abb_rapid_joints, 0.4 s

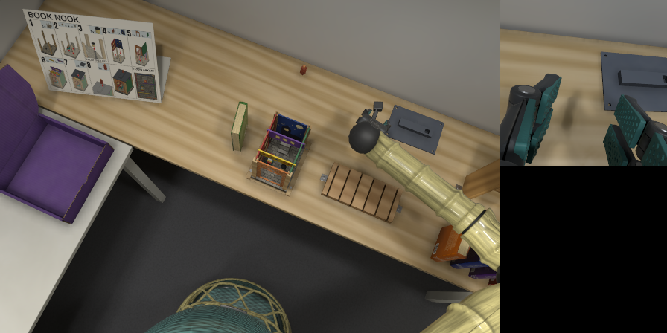R joints 75 49 86 105 35 74 90, 844 -267 159, 60 -23 -76, -36 -93 -1, 53. Torso joints 768. Base. Camera 251 -23 1332, 28 8 -96, 27 -96 0
MoveAbsJ [75.5,49.3,86.2,105.4,35.5,73.5,89.7], vmax, fine, tool0;
g_MoveTo 52.5;
Set_torso [767.7];
Set_base [0.0,0.0,0.0];

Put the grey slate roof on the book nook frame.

MoveAbsJ [73.5,44.0,88.4,93.8,37.8,85.3,103.9], vmax, fine, tool0;
